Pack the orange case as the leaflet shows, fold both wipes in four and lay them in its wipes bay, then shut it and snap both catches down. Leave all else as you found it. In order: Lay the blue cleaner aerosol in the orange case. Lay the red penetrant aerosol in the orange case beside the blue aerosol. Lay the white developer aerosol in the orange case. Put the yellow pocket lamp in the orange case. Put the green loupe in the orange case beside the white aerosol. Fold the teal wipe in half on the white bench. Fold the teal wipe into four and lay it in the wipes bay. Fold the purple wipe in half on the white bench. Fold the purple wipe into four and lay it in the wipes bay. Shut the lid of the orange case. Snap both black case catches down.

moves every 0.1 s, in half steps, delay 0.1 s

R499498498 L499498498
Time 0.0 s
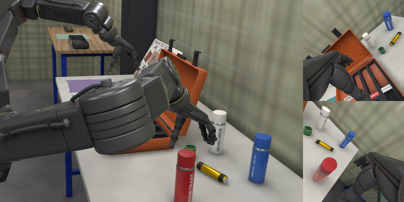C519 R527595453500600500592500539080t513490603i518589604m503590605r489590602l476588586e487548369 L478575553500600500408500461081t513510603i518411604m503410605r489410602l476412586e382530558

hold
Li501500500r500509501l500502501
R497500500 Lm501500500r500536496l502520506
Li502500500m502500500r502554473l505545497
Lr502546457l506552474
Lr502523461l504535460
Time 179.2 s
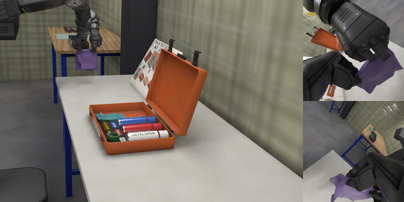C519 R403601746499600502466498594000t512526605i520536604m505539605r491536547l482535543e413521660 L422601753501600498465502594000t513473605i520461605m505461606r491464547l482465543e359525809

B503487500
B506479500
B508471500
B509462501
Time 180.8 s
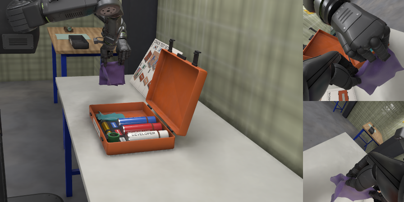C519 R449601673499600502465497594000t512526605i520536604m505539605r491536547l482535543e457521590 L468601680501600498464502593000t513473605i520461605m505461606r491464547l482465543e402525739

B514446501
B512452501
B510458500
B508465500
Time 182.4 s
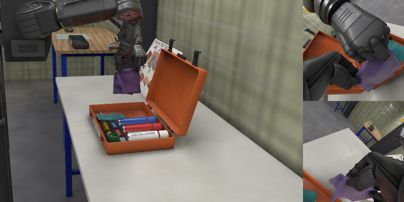C519 R467601645499600502465497594000t512526605i520536604m505539605r491536547l482535543e477521558 L486601652501600498464502593000t513473605i520461605m505461606r491464547l482465543e421525707

hold
hold
hold
hold
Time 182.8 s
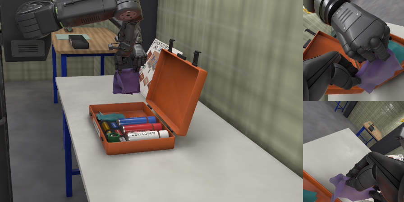C519 R467601645499600502465497594000t512526605i520536604m505539605r491536547l482535543e477521558 L486601652501600498464502593000t513473605i520461605m505461606r491464547l482465543e421525707

hold
hold
hold
R501514477500502500500 L502512474500502500500
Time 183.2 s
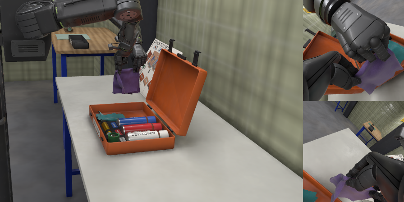C519 R467601645499600502465498594000t512526605i520536604m505539605r491536547l482535543e477521558 L486601652501600498464502593000t513473605i520461605m505461606r491464547l482465543e421525707

R503530456500504500500 L505528455500504500500
R505550448500506500500 L507548447500506500500
R505560455 L507560451502506499500
R502568472 L503568469
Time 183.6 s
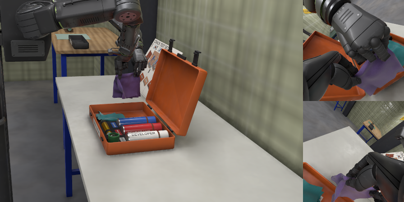C519 R468608638499600502467497594000t512526605i520536604m505539605r491536547l482535543e478523554 L487608645500600498467502594000t513473605i520461605m505461606r491464547l482465543e427528703

R498572487 L500572486
R499572488506500501500 L500570490506500501500
R503568483511500502500 L503566483510500503500
R507562468518500505500 L507562468516500506500
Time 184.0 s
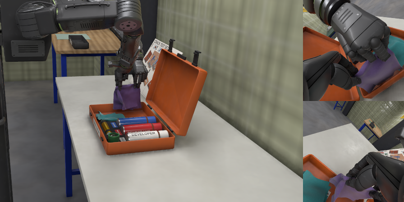C519 R468619636498600504467496594000t512526605i520536604m505539605r491536547l482535543e479529555 L487619643500600500467500595000t513473605i520461605m505461606r491464547l482465543e429534700

R512556455522500507500 L511558456522500507500
R515554445522500507500 L514552446523500506500e549520420
R518552441523502508500 L516548442523500506500e545528417
R518550441523502508500e473584431 L516548442523500506500e537542418
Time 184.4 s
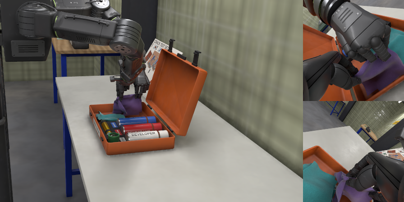C519 R471630628494598517468482593000t512526605i520536604m505539605r491536547l482535543e477551538 L490630635495599513468486594000t513473605i520461605m505461606r491464547l482465543e439538686

R518550441525500507500e445612411 L518548441525500507500e532550417
R518548441523500506500e438610422 L519546443525500507500e525560417
R520552437523502506500 L516548442523500506500e519566416
R518548441522502507500 L515544445523500506500e510566417
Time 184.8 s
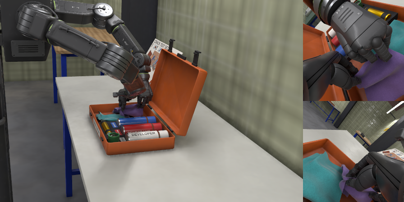C519 R473637620490595529469470590000t512526605i520536603m505539605r491536547l482535543e471564527 L493637627491596525469473591000t513473605i520461605m505461606r491464547l482465543e443544676

R513542449519502506500 L513540452521500505500e506560418
R509528467514500502500 L508526470e503544442
hold
R499504496503500500500
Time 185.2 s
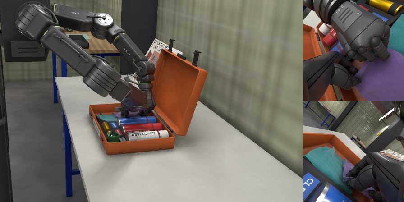C519 R476643613487591539470459586000t512526605i520536604m505539605r491536547l482535543e463575520 L495643619487593535470463588000t513473605i520461605m505461606r491464547l482465543e444554663

hold
hold
L497498500
hold
